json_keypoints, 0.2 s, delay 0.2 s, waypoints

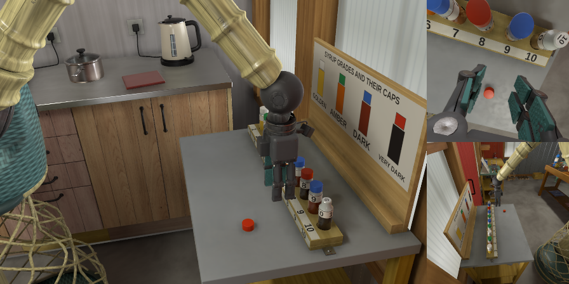R 604 -641 977, 0 1 -100, -39 -92 0, 50. Base. Camera 126 -1179 1497, 44 76 -49, 84 -53 -7
{"arm": {"points": [604.2, -641.5, 1096.8, 617.6, -608.8, 976.9, 590.3, -672.8, 976.6]}, "base": [0.0, 0.0, 0.000]}

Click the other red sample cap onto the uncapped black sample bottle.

{"arm": {"points": [546.0, -612.2, 1051.8, 558.6, -579.7, 931.8, 531.8, -643.9, 931.8]}, "base": [-0.1, 0.0, 0.000]}
